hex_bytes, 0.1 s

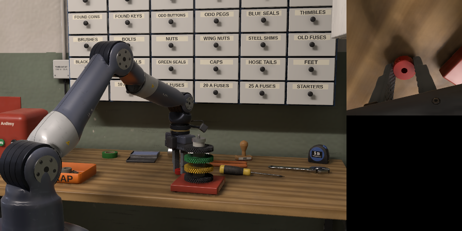R 21 383 1541, -1 100 -1, 58 0 -81, 30. Camera 406, 0 13 99, 100 0 0

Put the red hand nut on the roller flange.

7FF7F87387FF80079CFF4
